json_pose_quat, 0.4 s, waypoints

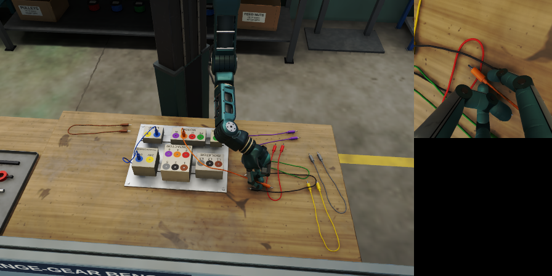R 409 -210 861, 42 -5 -91, -84 -39 -37, 25, tips 0 30 105, 15 8 153, -14 8 152. Base. Camera 621 -827 1866, -38 51 -77, 80 60 0
{"arm": {"position": [0.409, -0.210, 0.861], "rotation": [0.101, -0.810, 0.545, -0.193], "gripper": 0.025, "thumb": [0.000, 0.030, 0.105], "index": [0.015, 0.008, 0.153], "middle": [-0.014, 0.008, 0.152]}, "base": [0.000, 0.000, 0.000]}

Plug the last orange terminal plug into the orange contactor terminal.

{"arm": {"gripper": 0.002, "thumb": [0.000, 0.030, 0.107], "index": [0.000, 0.000, 0.145], "middle": [0.002, -0.001, 0.144]}}
